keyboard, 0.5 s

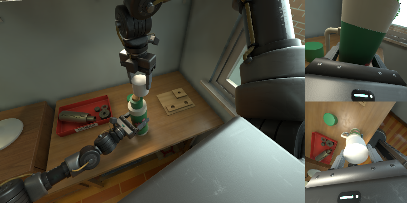R -48 313 360, 0 100 0, 89 0 -46, 63. L -60 528 359, 70 -1 71, 71 0 -70, 82. Base. Camera 658, 0 76 65, 100 0 0

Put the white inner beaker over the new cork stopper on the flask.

R> a18 f26 s10 x5 L> x10
